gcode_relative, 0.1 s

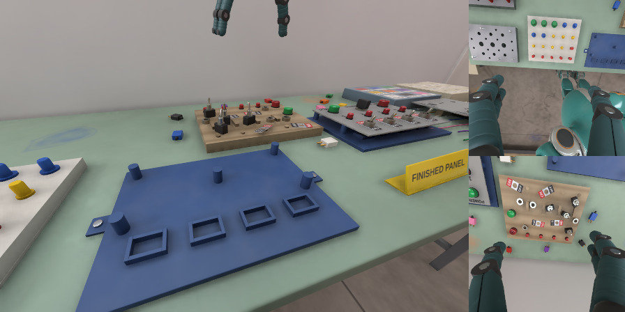R 577 -190 215, 14 2 -99, -16 99 0, 126, tips 0 -75 146, 12 74 147, -12 74 147. L 306 315 391, 0 0 -100, 0 -100 0, 126, tips 0 75 145, 12 -74 147, -12 -74 147. Base. Head -18 33. Camera 193 -27 181, 80 -26 -55, -30 -95 0

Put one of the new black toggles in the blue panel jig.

T1 G91 G1 X-3.2 Y-3.3 Z0.6 A-0.1 B1.5 C-2.4 S126.1
